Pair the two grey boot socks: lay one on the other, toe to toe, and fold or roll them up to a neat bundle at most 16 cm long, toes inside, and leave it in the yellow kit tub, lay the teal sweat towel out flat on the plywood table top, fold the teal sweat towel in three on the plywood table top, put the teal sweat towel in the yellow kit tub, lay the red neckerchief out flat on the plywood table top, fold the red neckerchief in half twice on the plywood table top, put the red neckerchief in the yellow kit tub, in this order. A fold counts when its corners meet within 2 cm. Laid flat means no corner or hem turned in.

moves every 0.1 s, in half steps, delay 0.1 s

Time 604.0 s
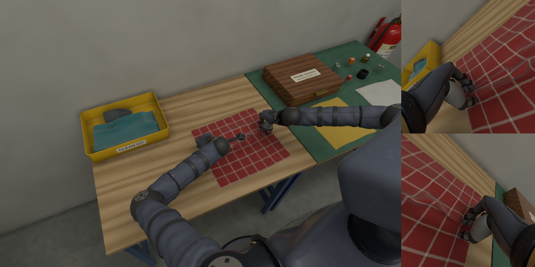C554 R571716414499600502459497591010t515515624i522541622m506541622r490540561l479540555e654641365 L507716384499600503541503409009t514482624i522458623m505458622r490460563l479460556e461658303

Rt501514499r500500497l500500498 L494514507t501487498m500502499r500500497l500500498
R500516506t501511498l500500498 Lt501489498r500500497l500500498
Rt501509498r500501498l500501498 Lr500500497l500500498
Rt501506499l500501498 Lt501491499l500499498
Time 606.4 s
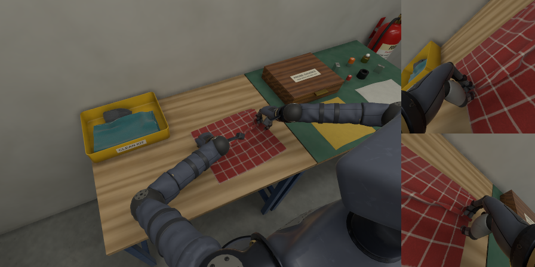C554 R571711415499600503459496591028t515525624i524568625m506568625r490540566l479539559e654639365 L507716385499600503541503409000t515473623i522458623m505459622r490457556l478458551e461658303

hold
hold
Rt500499500i500501500m500501500
R495502513t500496500i500504500m500504500
R490504522
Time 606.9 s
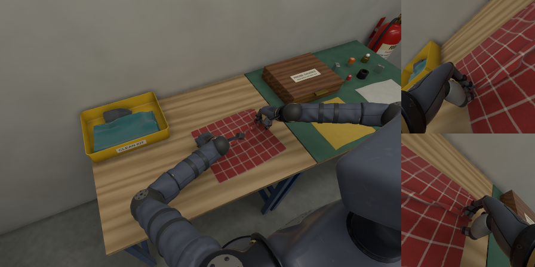C554 R571711416499600503459496591029t515525624i524569625m506569625r490540566l479539559e654639365 L507716385499600503541503409000t515473623i522458623m505459622r490457556l478458551e461658303

R491510520
R495518513
R499524506
R499524504
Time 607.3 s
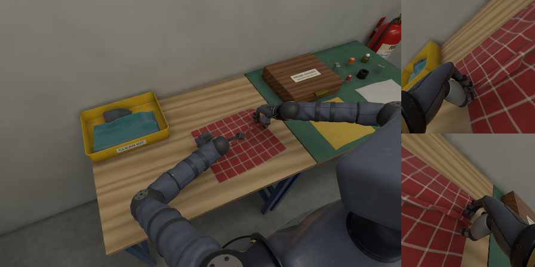C554 R570714419499600503459496591036t515521624i524572625m506572625r490540566l479539559e651641366 L507716385499600503541503409000t515473623i522458623m505459622r490457556l478458551e461658303

R498518501
R498512501t500496500i500504500m500504500
R500514498t501487500i500512500m500512500
R503514497t502475499i500520500m500520500
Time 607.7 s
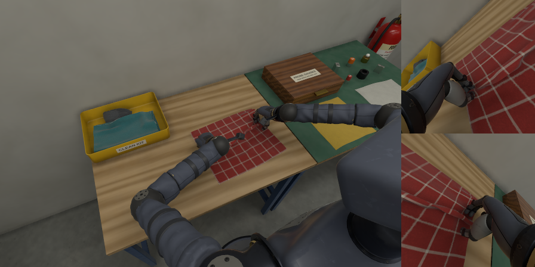C554 R569716419498600503459496591040t514520624i524575625m506575625r490540566l479539559e651642366 L507716385499600503541503409000t515473623i522458623m505459622r490457556l478458551e462658303

R506514493t503469499i500518500m500521500
R506514493t502470497i500513500
R506514493t501479496i500507500
R504510493
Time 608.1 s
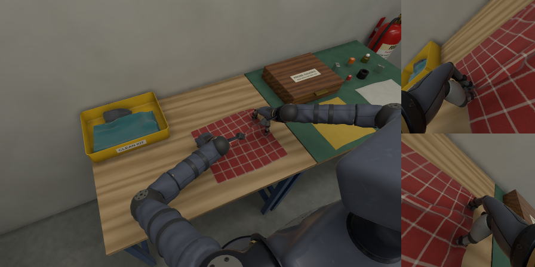C554 R570716418498600503459497591093t516488623i524597626m506597625r490540566l479539559e651642365 L507716385499600503541503409000t515473623i522458623m505459622r490457556l478458551e461658303

R504510493t500496499m500501500
R503508495t500504502m500499500
R503508495t499515504i500497500m500497500r500500499l500500499
R503508495t500520505i500495501m500494501r500500497l500500497
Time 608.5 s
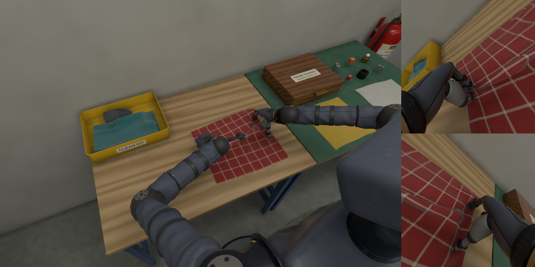C554 R570716417498600504459496591096t516484622i524598626m506598625r490540566l479539559e652642365 L507716385499600503541503409000t515473623i522458623m505459622r490457556l478458551e461658303

R505508495t500522505i500494501m500493501
R505510497t500517503r500500497l501501497
R505512497t500510502i500499500m500499500r500500497l501501498
R505512497t500506500i500502499m500502499l501501498
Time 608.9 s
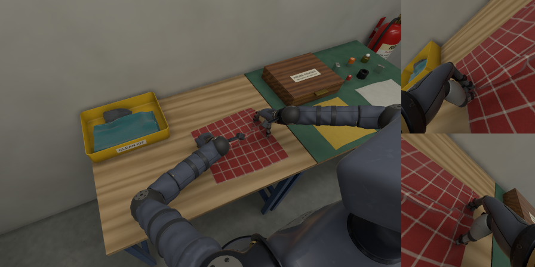C554 R571716415499600502459497591080t514497625i524592627m506592626r490540562l479540556e653642364 L507716385499600504541504409000t515473623i522458623m505459622r490457556l478458551e462658303

R505514497t501503500r500501498l500500498e504498499
R505514497l500500499
R505514495r500501500l500500501
R503514495t500501500r500500502l500499502
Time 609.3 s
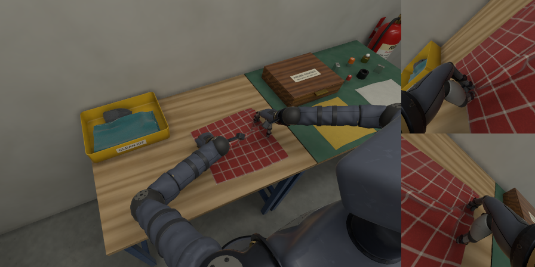C554 R572716414499600503459497591080t515499625i524594626m506594625r490541560l479540554e654641365 L507716385499600503541503409000t515473623i522458623m505459622r490457556l478458551e461658303

R503514495r500500503l500499502
Rt500499500l500499502
R505508497t501494499i500504500m500505500r500500502
R505502497t501493499r500500502l500500502
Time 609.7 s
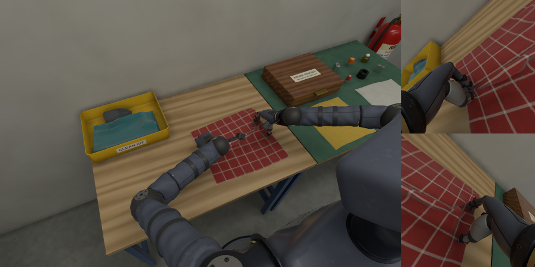C554 R572716413499600503459497591078t514501625i524594626m506594625r490541563l478539557e654641364 L507716385499600503541503409000t515473623i522458623m505459622r490457556l478458551e461658303

R505490497t501493499r500500502
R503478495t500503500i500496500m500495500r500499503l501500502
R502476492t500513500i500489500m500488500r500499502
R502482492i500489500m500488500
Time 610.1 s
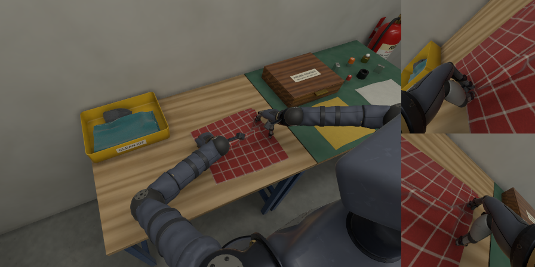C554 R573713412499600503459496591083t515497624i524595626m506595625r490540566l479539559e657639363 L507716385499600503541503409000t515473623i522458623m505459622r490457556l478458551e461658303

R503492497t500501500i500501500m500499500
R500498498t500506500i500497500m500496500r500500499l500500499
Rt500501500i500501500m500499500r500501500l500500501
Rt500508500i500496500m500496500r500500499l500500499
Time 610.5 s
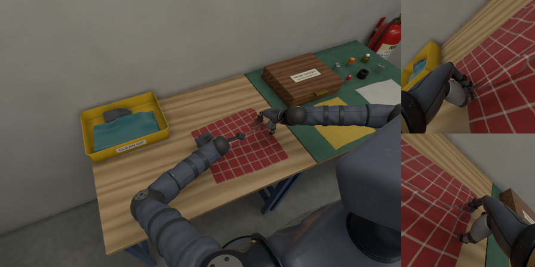C554 R573711411498600503459496591065t515507624i524588626m506587625r490540566l479539559e658639363 L507716385499600503541503409000t515473623i522458623m505459622r490457556l478458551e461658303

R500502502t500512500i500495500m500494500r500500497l500500498
Rt500501500i500497500m500499500r500500501l500500501
Ri500498500r500500501
Rt500494500l500500502
